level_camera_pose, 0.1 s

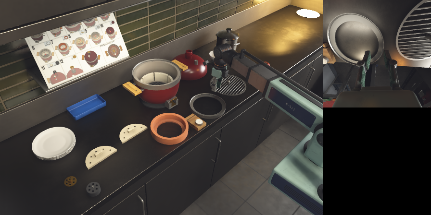R 311 933 1258, -1 100 -1, 67 1 74, 36. Base. Camera 1028, 0 65 76, 100 0 0
R578733564499600499567501574036 B500500500

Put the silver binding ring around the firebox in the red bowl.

R583743565500600500574500567036
